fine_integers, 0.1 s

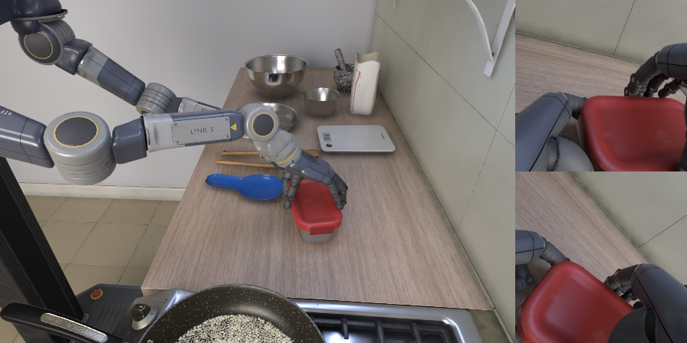R 757 -36 953, 4 -5 -100, 98 18 3, 95, tips 13 -12 123, 20 98 125, 4 98 125, -13 99 122, -28 93 108. L 744 13 917, 16 -79 -59, -98 -20 0, 71, tips 15 -5 125, 24 -92 126, 6 -90 126, -10 -43 56, -22 -42 51. Camera 706 -652 1441, -10 83 -55, 99 10 -3
75681,-3554,95251,19650,23652,-233,9520,1324,-1190,12289,2045,9824,12490,375,9834,12504,-1255,9887,12177,-2820,9308,10774,74361,1341,91747,18479,-15022,9355,7092,1546,-515,12455,2358,-9170,12570,629,-9042,12564,-992,-4309,5569,-2178,-4169,5122

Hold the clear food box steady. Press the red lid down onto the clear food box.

75712,-3659,95875,19665,23627,-154,8020,1524,1510,12789,2045,8524,12690,454,8802,12493,-1255,9687,12177,-2724,9253,10846,74391,1235,91730,18453,-15056,9359,5610,1635,-1677,12455,2279,-8333,12621,661,-8379,12535,-1008,-4293,5563,-2114,-4082,5201
